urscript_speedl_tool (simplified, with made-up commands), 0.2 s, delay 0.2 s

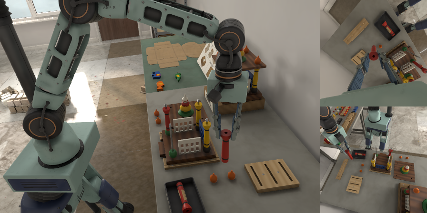R 144 473 548, 2 100 0, -94 2 34, 30. Base. Camera 765, -6 55 83, 99 10 0

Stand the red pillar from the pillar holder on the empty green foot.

speedl(in_tool([-0.120, 0.239, -0.045, -0.01, -0.03, 0.50]), a=5)
rq_move(217)
set_base([0.000, 0.000, 0.00])
